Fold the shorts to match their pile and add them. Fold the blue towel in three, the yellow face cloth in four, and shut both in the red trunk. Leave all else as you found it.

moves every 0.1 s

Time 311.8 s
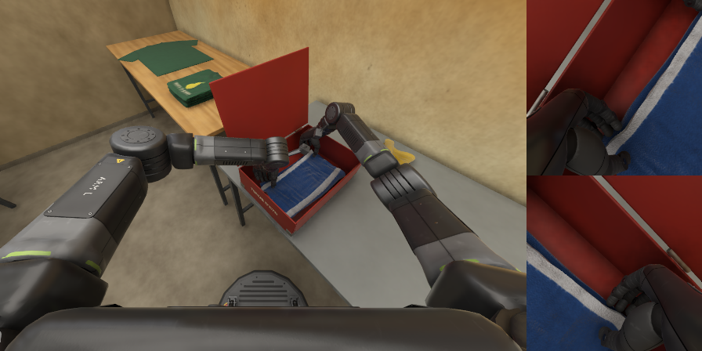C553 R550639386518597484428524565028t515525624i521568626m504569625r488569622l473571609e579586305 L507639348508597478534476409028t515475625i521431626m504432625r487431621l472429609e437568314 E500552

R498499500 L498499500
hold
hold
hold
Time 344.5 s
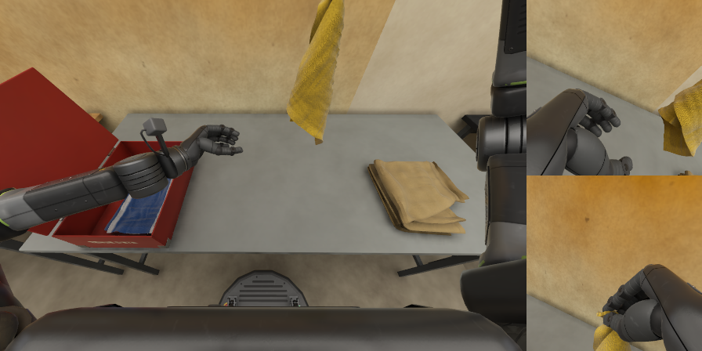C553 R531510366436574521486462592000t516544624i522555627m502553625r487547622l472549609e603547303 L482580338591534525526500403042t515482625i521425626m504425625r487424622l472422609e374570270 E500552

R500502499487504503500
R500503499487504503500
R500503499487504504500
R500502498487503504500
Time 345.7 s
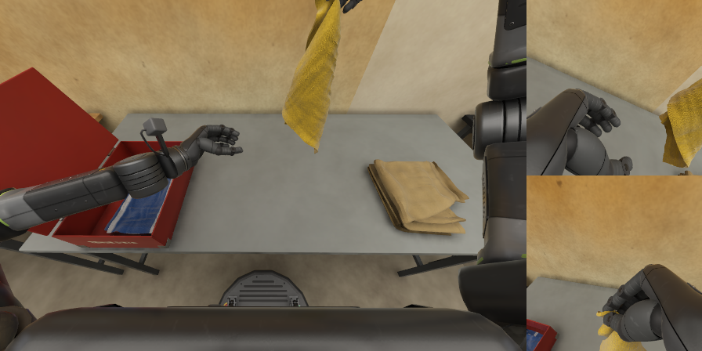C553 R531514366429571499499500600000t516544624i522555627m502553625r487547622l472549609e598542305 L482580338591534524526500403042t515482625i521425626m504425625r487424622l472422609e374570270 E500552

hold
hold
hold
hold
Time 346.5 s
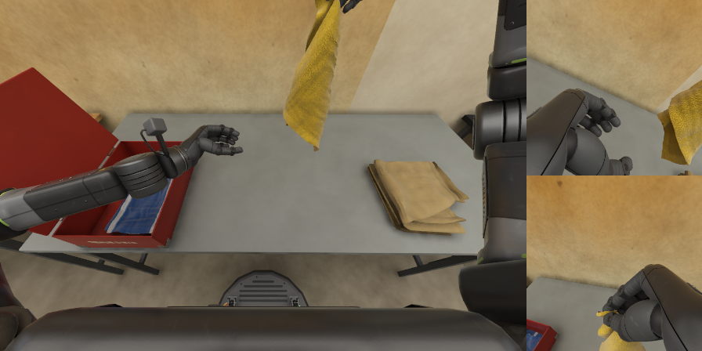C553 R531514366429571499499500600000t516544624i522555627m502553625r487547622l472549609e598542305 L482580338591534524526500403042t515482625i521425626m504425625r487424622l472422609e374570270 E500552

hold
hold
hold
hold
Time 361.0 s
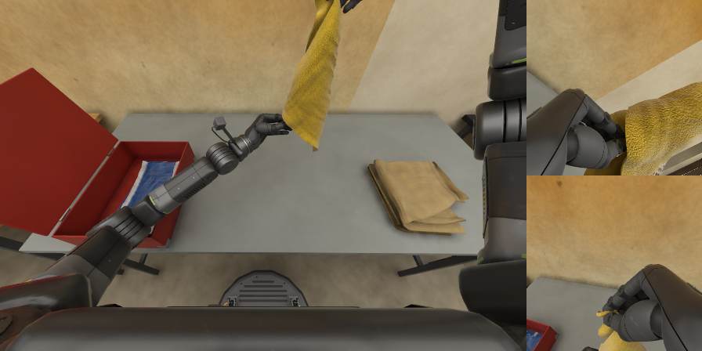C553 R531514365429571499499500600000t516544624i522555627m502553625r487547622l472549609e598543305 L519579360598483501501500400000t515459624i521450626m504451626r487453622l472451609e414606286 E500552

hold
hold
hold
hold
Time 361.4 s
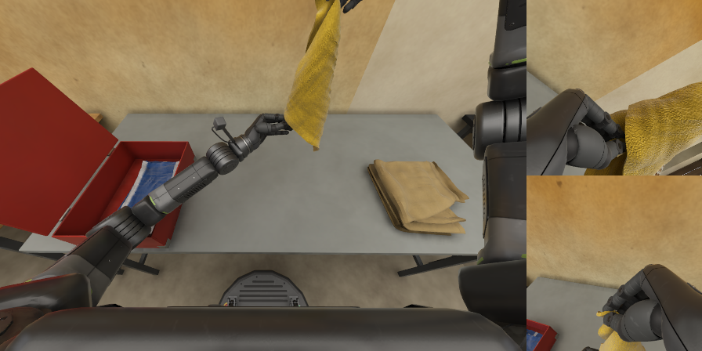C553 R531514365429571499499500600000t516544624i522555627m502553625r487547622l472549609e598543305 L519579360598483501501500400000t515459624i521450626m504451626r487453622l472451609e414606287 E500552

hold
hold
hold
hold
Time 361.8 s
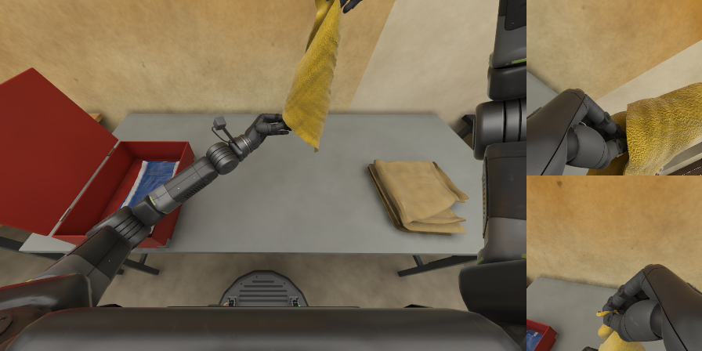C553 R531514365429571499499500600000t516544624i522555627m502553625r487547622l472549609e598543305 L519579360598483501501500400000t515459624i521450626m504451626r487453622l472451609e414606287 E500552

hold
hold
hold
hold
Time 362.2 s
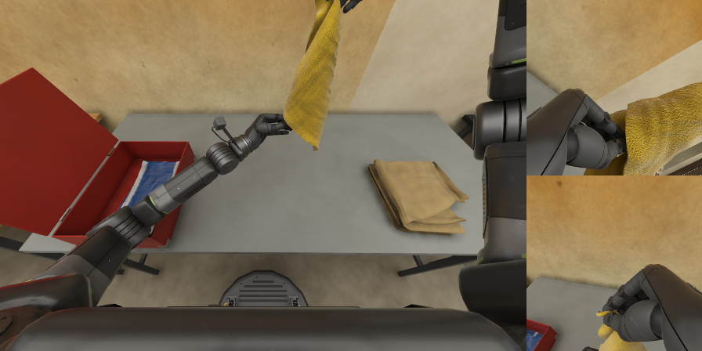C553 R531514365429571499499500600000t516544624i522555627m502553625r487547622l472549609e598543305 L519579360598483501501500400000t515459624i521450626m504451626r487453622l472451609e414606287 E500552

hold
hold
hold
hold
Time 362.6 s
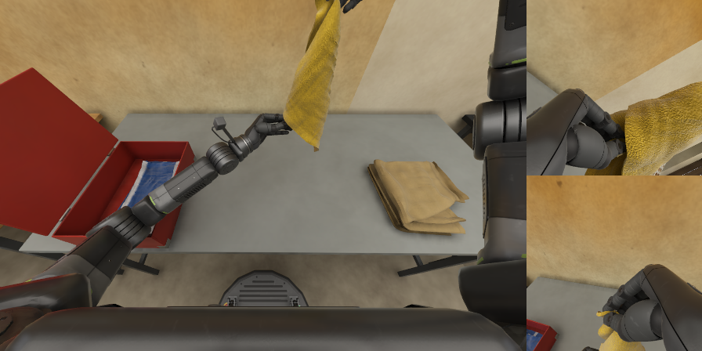C553 R531514365429571499499500600000t516544624i522555627m502553625r487547622l472549609e598543305 L519579360598483501501500400000t515459624i521450626m504451626r487453622l472451609e414606287 E500552

hold
hold
hold
hold
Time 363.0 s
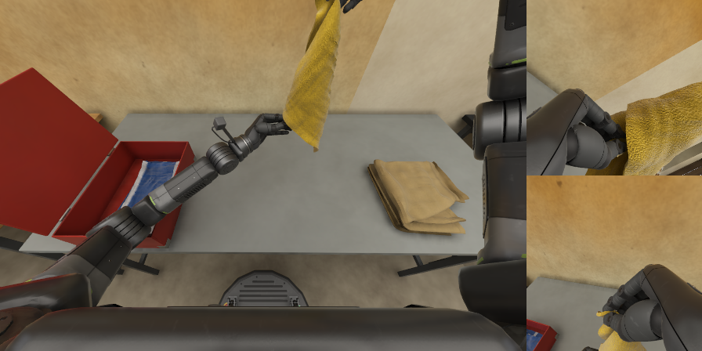C553 R531514365429571499499500600000t516544624i522555627m502553625r487547622l472549609e598543305 L519579360598483501501500400000t515459624i521450626m504451626r487453622l472451609e414606287 E500552

hold
hold
hold
hold
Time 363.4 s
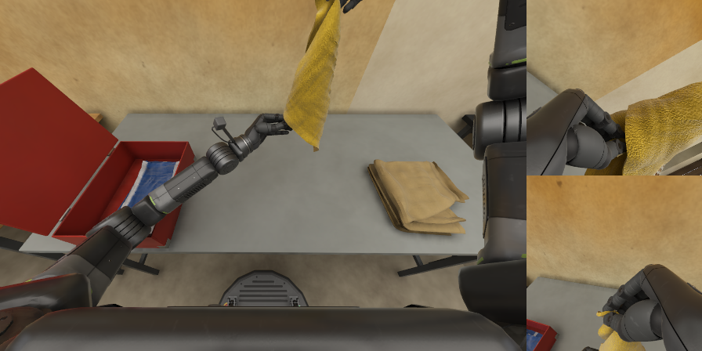C553 R531514365429571499499500600000t516544624i522555627m502553625r487547622l472549609e598543305 L519579360598483501501500400000t515459624i521450626m504451626r487453622l472451609e414606286 E500552

hold
hold
hold
hold
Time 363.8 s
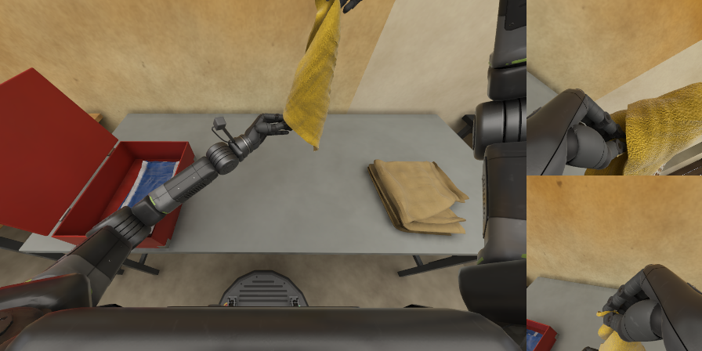C553 R531514365429571499499500600000t516544624i522555627m502553625r487547622l472549609e598543305 L519579360598483501501500400000t515459624i521450626m504451626r487453622l472451609e414606286 E500552

hold
hold
hold
hold
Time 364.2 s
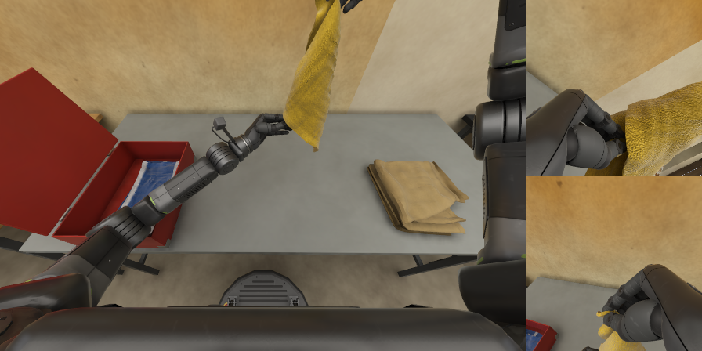C553 R531514365429571499499500600000t516544624i522555627m502553625r487547622l472549609e598543305 L519579360598483501501500400000t515459624i521450626m504451626r487453622l472451609e414606286 E500552

hold
hold
hold
hold
Le498496502
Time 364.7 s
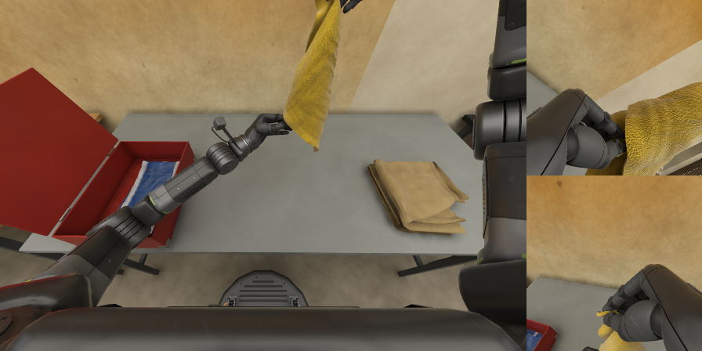C553 R531514365429571499499500600000t516544624i522555627m502553625r487547622l472549609e598543305 L519579360598483501501500400000t515459624i521450626m504451626r487453622l472451609e414606286 E500552

hold
Le496494504
L499499499
Le496495503
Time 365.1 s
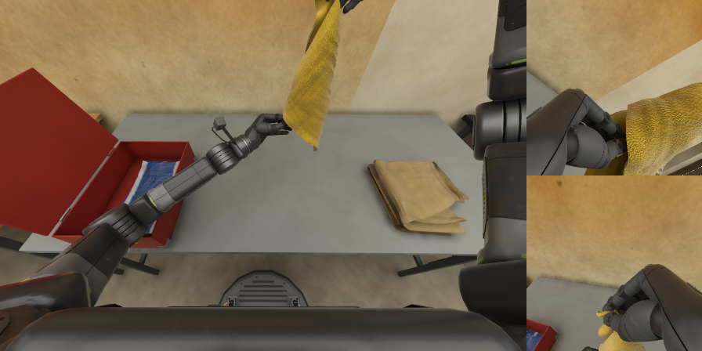C553 R531514365429571499499500600000t516544624i522555627m502553625r487547622l472549609e598543305 L519579360598483501501500400000t515459624i521450626m504451626r487453622l472451609e412604288 E500552

hold
Le497494503
hold
hold
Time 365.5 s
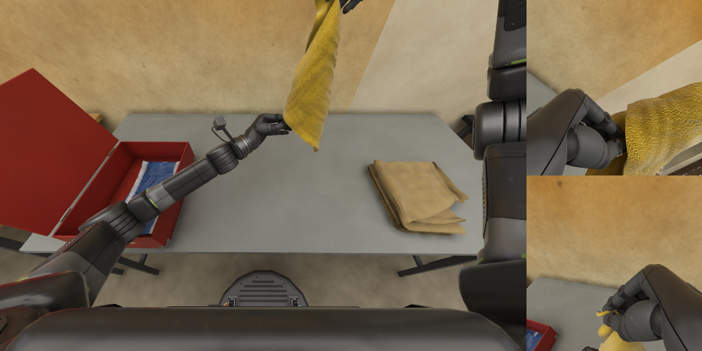C553 R531514365429571499499500600000t516544624i522555627m502553625r487547622l472549609e598543305 L519579360598483501501500400000t515459624i521450626m504451626r487453622l472451609e411603289 E500552

hold
hold
hold
hold
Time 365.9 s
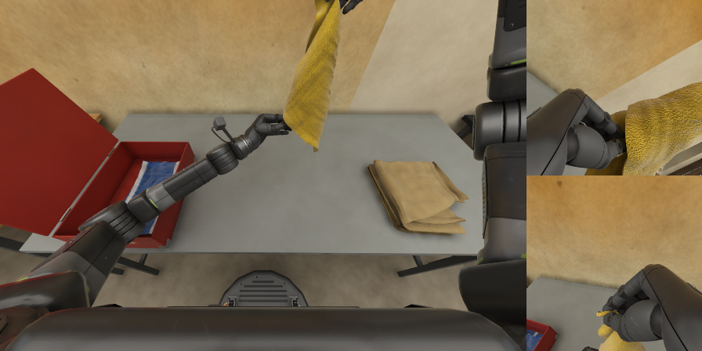C553 R531514365429571499499500600000t516544624i522555627m502553625r487547622l472549609e598543305 L519579360598483501501500400000t515459624i521450626m504451626r487453622l472451609e411603289 E500552

hold
hold
R499498498 L498497499499498501500
R499497497 L496494499498495502500
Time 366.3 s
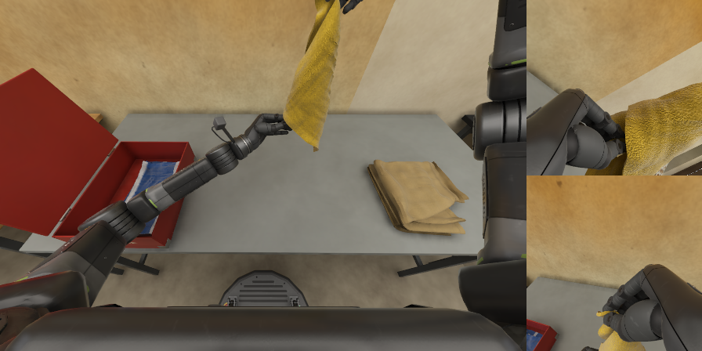C553 R531514365429571499499500600000t516544624i522555627m502553625r487547622l472549609e598543305 L518579360599484503503499400000t515459624i521450626m504451626r487453622l472451609e411603288 E500552

R500496497 L493492500496493504500
R500495496 L492491500495492505500
R500494496 L492490500495491505500
R500495496 L493490500495491504500
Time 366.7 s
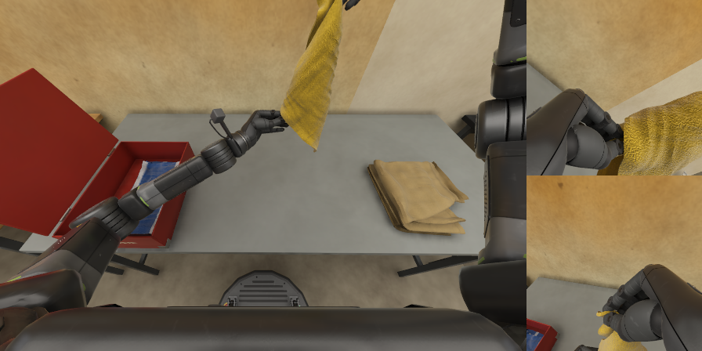C553 R531512364429571499499500600000t516544624i522555627m502553625r487547622l472549609e598542305 L515576361598491515515492401000t515459624i521450626m504451626r487453622l472451609e408600289 E500552

R500495497 L493490501495491505500
R501495497 L492490501495491505500
R500495496 L492490500495491505500
R500495496 L493490500495491504500
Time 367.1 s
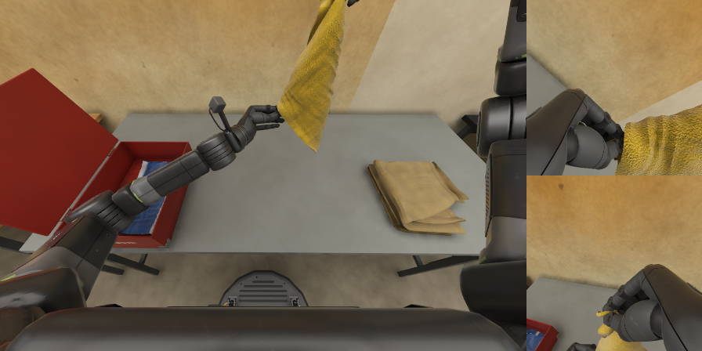C553 R531511363429571499499500600000t516544624i522555627m502553625r487547622l472549609e598541305 L512572362596499529528487405000t515459624i521450626m504451626r487453622l472451609e407596292 E500552

R500495497 L495492500496493504500
R500496498 L496494500497495503500
hold
R499499498 L499498499
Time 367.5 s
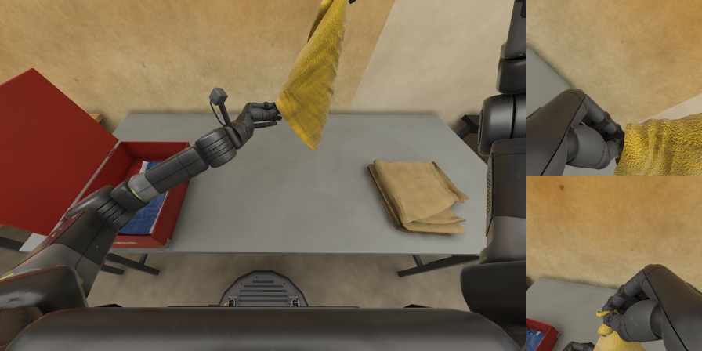C553 R532510363429571499499500600000t516544624i522555627m502553625r487547622l472549609e598540305 L511571363594504534535484408000t515459624i521450626m504451626r487453622l472451609e408594294 E500552

R499499498
hold
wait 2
R498499499 L499498499
hold
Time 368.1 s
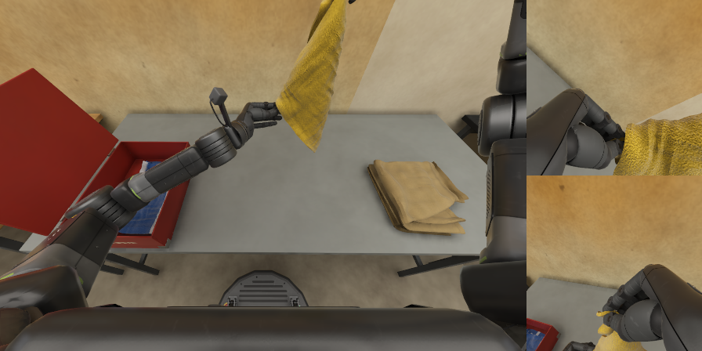C553 R531510363429571499499500600000t516544624i522555627m502553625r487547622l472549609e598540305 L511571363594503534534484407000t515459624i521450626m504451626r487453622l472451609e408594294 E500552

R498498499
L499499499
hold
hold
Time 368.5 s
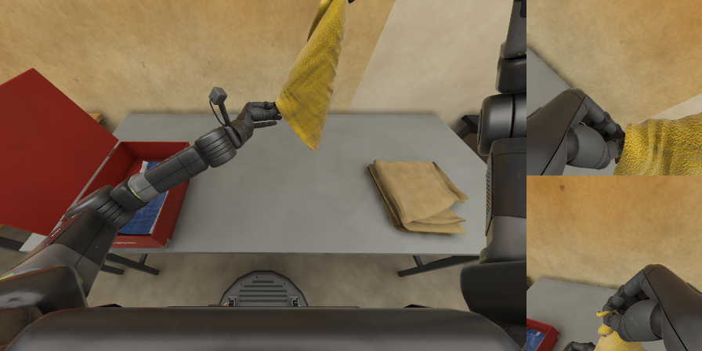C553 R531510363429571499499500600000t516544624i522555627m502553625r487547622l472549609e598540305 L511571363594503534534484407000t515459624i521450626m504451626r487453622l472451609e408594294 E500552

hold
hold
R499500498 L497498501500500503500e495491504
R499501497 L494498503500500506500e491485505
R499503496 L490497504501501509500e489480506
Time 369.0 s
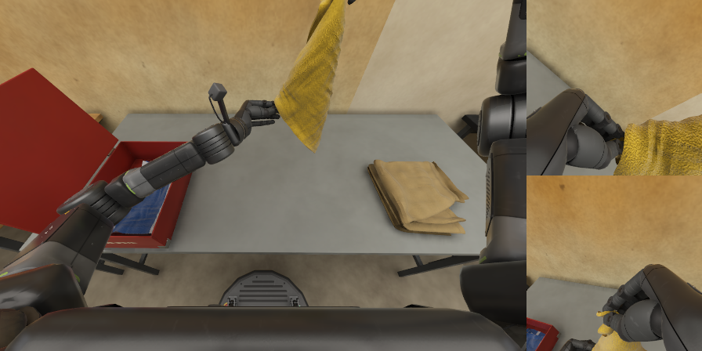C553 R531510363429571499499500600000t516544624i522555627m502553625r487547622l472549609e598540305 L509571364594509534535486407000t515459624i521450626m504451626r487453622l472451609e406591295 E500552

R500504495 L489497504501501510500e488478505
R500505494 L488496505500501511500e488476506
R500504494 L489496505500501512500
R500507495 L488497505500501512500
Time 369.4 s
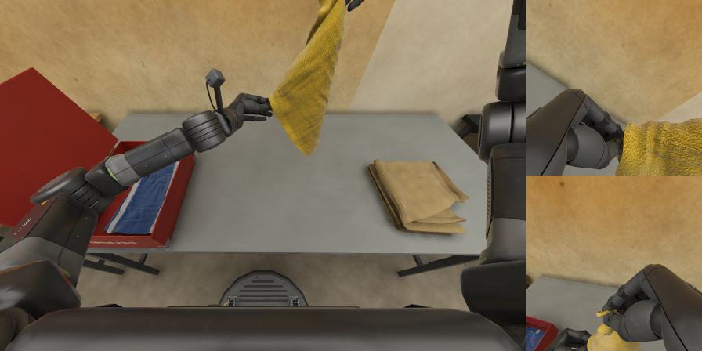C553 R531513361429571499499500600000t516544624i522555627m502553625r487547622l472549609e600542304 L505570366591524533535492407000t515459624i521450626m504451626r487453622l472451609e401581297 E500552

R500507495 L488496504501501512500
R500507495 L488496504500501512500
R500507494 L489495503500501512500
R501508494500501500500 L488495503500501511500
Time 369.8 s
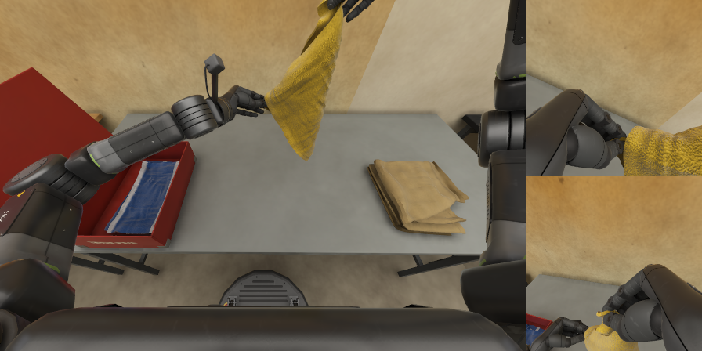C553 R532516359429571500499500600000t516544624i522555627m502553625r487547622l472549609e601545303 L500569368587539531535499406000t515459624i521450626m504451626r487453622l472451609e398573298 E500552

R501509494 L487496503500502511500
R501510494501501500500 L487496503499503511500
R501511494 L487496503498503511500e495476501
R501511493501501500500 L488495503498503511500
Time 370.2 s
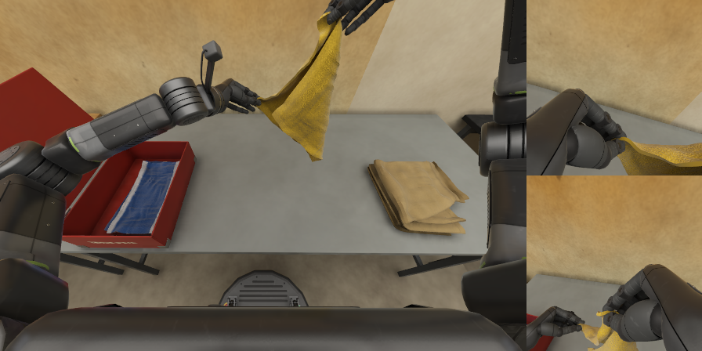C553 R532521357429570501501499600000t516544624i522555627m502553625r487547622l472549609e604549302 L494569370580553527531502405000t515459624i521449626m504451626r487453622l472451609e395565298 E500552

R501513493501501500500 L487495503498503512500
R502514494501501500500 L487495503498503512500
R501515495501501499500 L487495502498503511500
R501516495501501499500 L486494501498503510500
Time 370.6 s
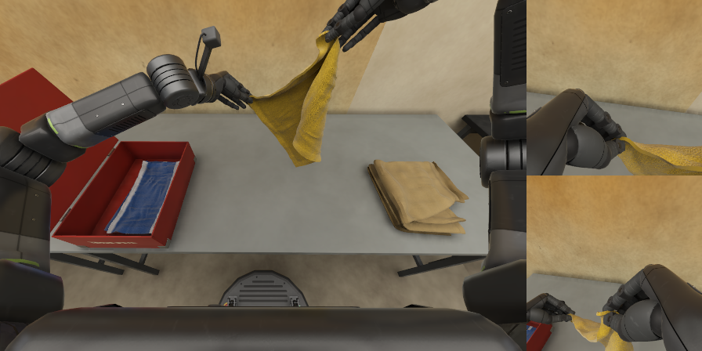C553 R533528356430571504503497600000t516544624i522555627m502553625r487547622l472549609e608554299 L488568371572566522526504404000t515458624i521449626m504451626r487453622l472451609e393557298 E500552

R500517496501501500500 L485494500499503511500
R500520497502501500500 L483492498500504511500
R500523497502502500500 L481491496501505511500
R500526497 L480489494502505511500
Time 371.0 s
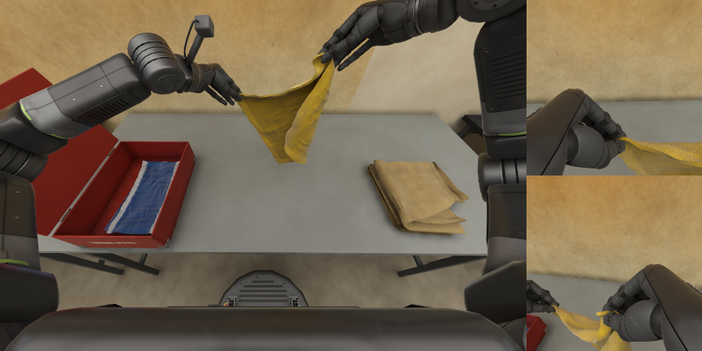C553 R533536355430571507504495600000t516544624i522555627m502553625r487547622l472549609e611560296 L482566370563575518521507402000t515458624i521449626m504451626r487453622l472451609e391551296 E500552

R500527498501501500500 L480489492502504511500
R499529498501501500500 L482490491501504510500e492486492
R500529498502502500500 L485491490501505510500
R500528499 L488494487502504510500
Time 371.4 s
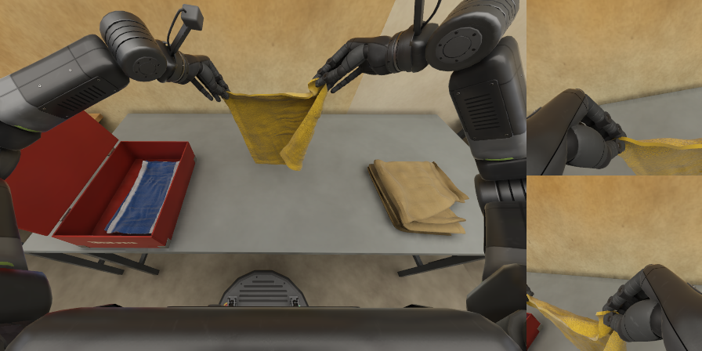C553 R533549355430570510507493599000t516544624i522555627m502553625r487547622l472549609e614568291 L473562366551585516512512401000t515458624i521449626m504451626r487453622l472451609e387546293 E500552

R500525501501502500500 L491497485502503510500
R500524503501502500500e505510490 L493499483502502509500
R500521504502502500500 L495499482501501508500
R500517504 L497499484501501507500
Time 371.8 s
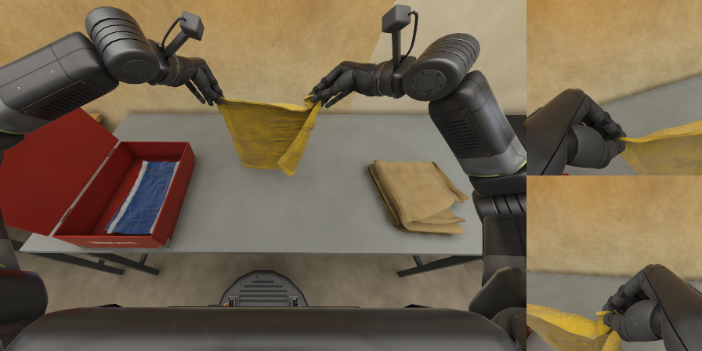C553 R533560357430570513509491599000t516544624i522555627m502553625r487547622l472549609e617573286 L470562360540590517508515402000t515458624i521449626m504451626r487453622l472451609e385544290 E500552

R500513503 L498499487501501505500
R500506502 L499499492
L500499497500500501500
hold
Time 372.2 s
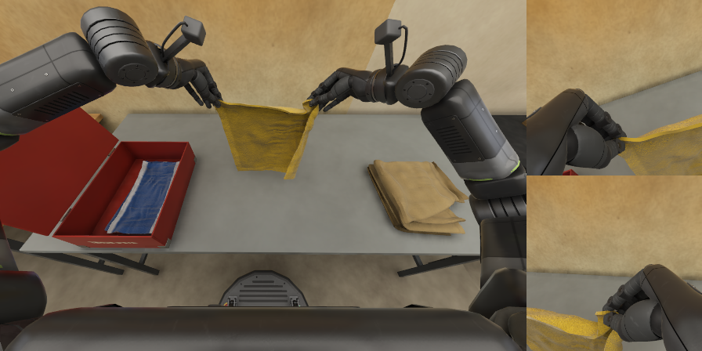C553 R533562358430570513509491599000t516544624i522555627m502553625r487547622l472549609e617575286 L470562358537591517507516402000t515458624i521449626m504451626r487453622l472451609e385543290 E500552

hold
hold
hold
hold
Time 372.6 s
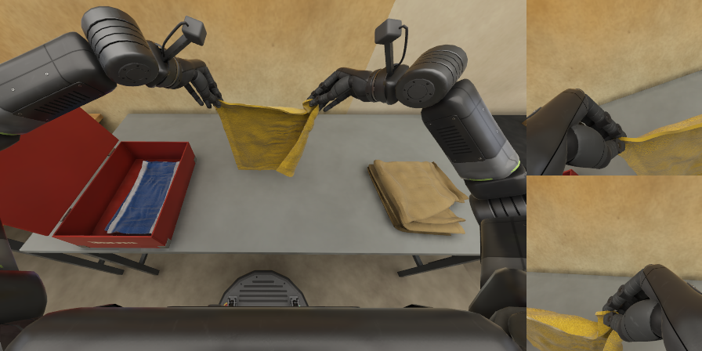C553 R533562358430570513509491599000t516544624i522555627m502553625r487547622l472549609e616575286 L470562358537591517507516402000t515458624i521449626m504451626r487453622l472451609e385543290 E500552

R500499499
hold
hold
hold
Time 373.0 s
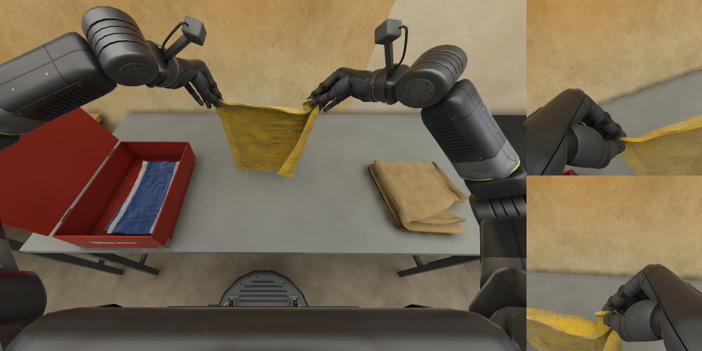C553 R533562358430570513509491599000t516544624i522555627m502553625r487547622l472549609e616575286 L470562358537591517507516402000t515458624i521449626m504451626r487453622l472451609e385543290 E500552

hold
hold
hold
hold
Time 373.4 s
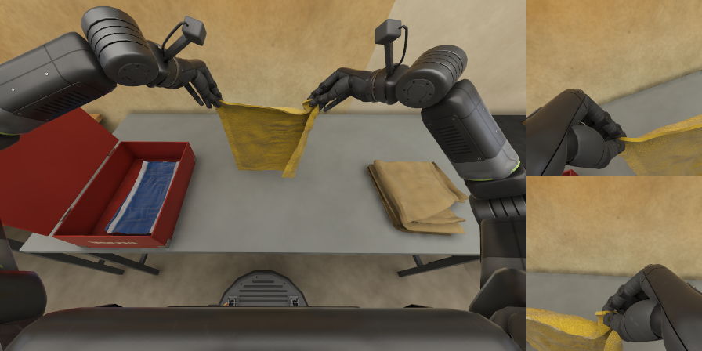C553 R533562358430570513509491599000t516544624i522555627m502553625r487547622l472549609e616575286 L470562358537591517507516402000t515458624i521449626m504451626r487453622l472451609e385543290 E500552

hold
hold
hold
hold
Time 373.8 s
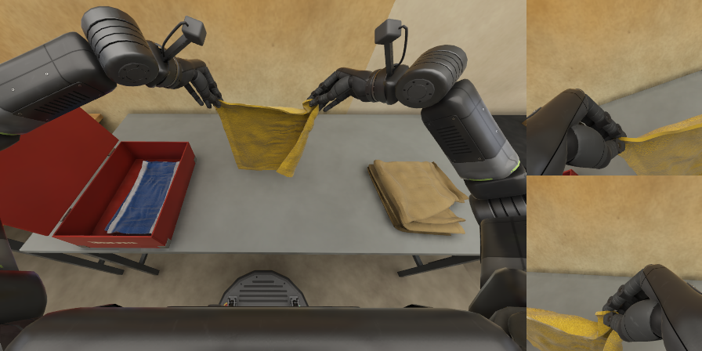C553 R533562358430570513509491599000t516544624i522555627m502553625r487547622l472549609e616575286 L470562358537591517507516402000t515458624i521449626m504451626r487453622l472451609e385543290 E500552

hold
hold
hold
hold
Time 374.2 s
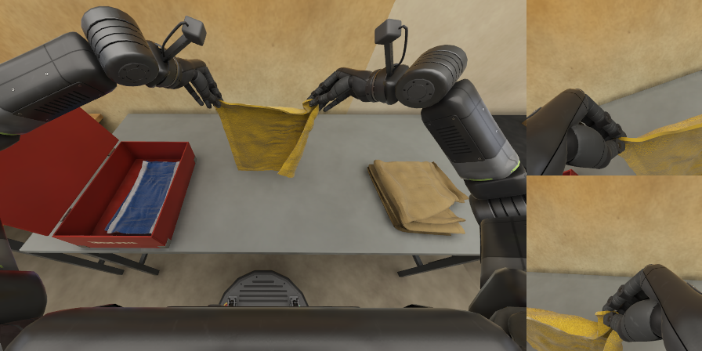C553 R533562358430570513509491599000t516544624i522555627m502553625r487547622l472549609e616575286 L470562358537591517507516402000t515458624i521449626m504451626r487453622l472451609e385543290 E500552

hold
hold
hold
hold
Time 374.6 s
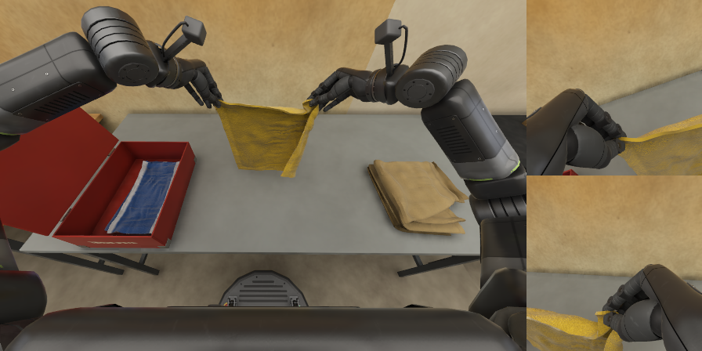C553 R533562358430570513509491599000t516544624i522555627m502553625r487547622l472549609e616575286 L470562358537591517507516402000t515458624i521449626m504451626r487453622l472451609e385543290 E500552

hold
hold
hold
hold
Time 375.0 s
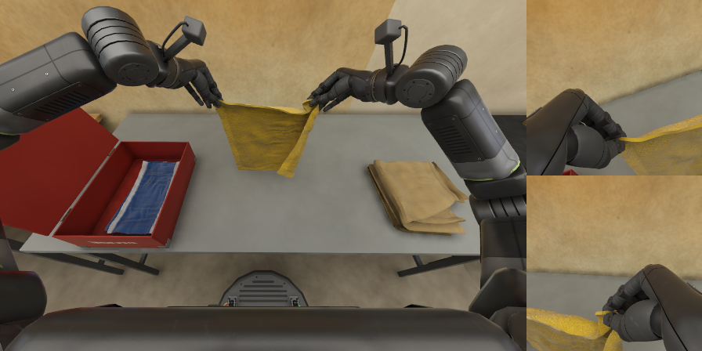C553 R533562358430570513509491599000t516544624i522555627m502553625r487547622l472549609e616575286 L470562358537591517507516402000t515458624i521449626m504451626r487453622l472451609e385543290 E500552

hold
hold
L499499498
R501500498500498502500 L499500497
